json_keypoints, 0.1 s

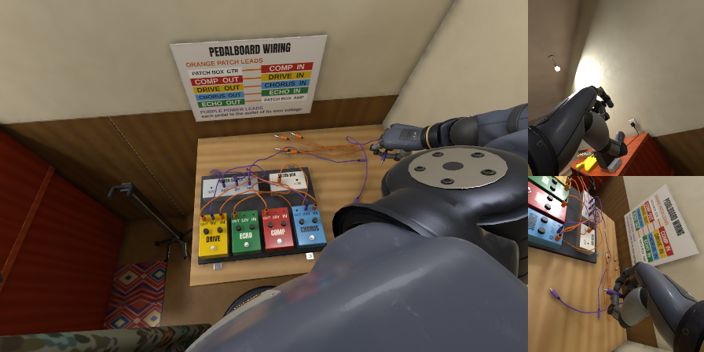R 234 -578 230, 15 -22 -96, 89 46 3, 0, tips 19 36 106, 20 56 108, 7 45 62, -11 43 56, -22 42 51. L 520 284 486, 87 0 -50, -50 0 -87, 33, tips 15 -13 110, 15 -80 110, 7 -43 74, -10 -40 66, -21 -39 60. Base. Head -36 58. Camera 106 -41 789, 43 -31 -85, -59 -81 0
{"right": {"points": [216.4, -551.2, 345.9, 225.2, -582.6, 229.9, 242.9, -573.3, 230.5], "thumb": [18.6, 35.6, 106.1], "index": [20.5, 55.7, 108.0], "middle": [6.8, 45.2, 62.3], "ring": [-10.5, 43.0, 55.8], "little": [-21.9, 42.0, 51.1]}, "left": {"points": [416.7, 284.3, 545.9, 507.1, 284.2, 462.5, 533.9, 284.2, 508.7], "thumb": [14.9, -13.2, 109.7], "index": [15.2, -80.1, 110.4], "middle": [6.6, -43.1, 74.0], "ring": [-9.9, -40.3, 66.2], "little": [-21.5, -38.9, 59.7]}, "base": [0.0, 0.0, 0.000], "head": [-0.630, 1.015]}

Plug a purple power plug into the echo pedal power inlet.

{"right": {"points": [216.4, -551.1, 345.2, 225.1, -582.1, 229.2, 242.8, -572.9, 229.7], "thumb": [20.1, 44.5, 101.9], "index": [20.7, 46.1, 102.0], "middle": [6.8, 44.7, 62.6], "ring": [-10.7, 42.8, 55.6], "little": [-21.2, 41.3, 51.4]}, "left": {"points": [416.7, 284.8, 545.6, 507.0, 284.7, 462.0, 534.1, 284.7, 508.7], "thumb": [15.0, -13.3, 109.8], "index": [14.7, -80.7, 110.2], "middle": [6.6, -43.1, 74.1], "ring": [-10.0, -40.2, 65.7], "little": [-21.4, -39.1, 59.8]}, "head": [-0.628, 1.014]}
